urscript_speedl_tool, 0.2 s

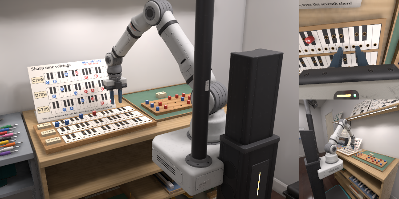R -183 502 1430, 0 100 0, 86 0 50, 31. Base. Camera 586, -1 33 94, 100 2 0

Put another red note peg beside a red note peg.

speedl(in_tool([-0.053, 0.235, 0.002, 0.00, 0.00, 0.00]), a=5)
rq_move(182)
set_base([0.000, 0.000, 0.00])
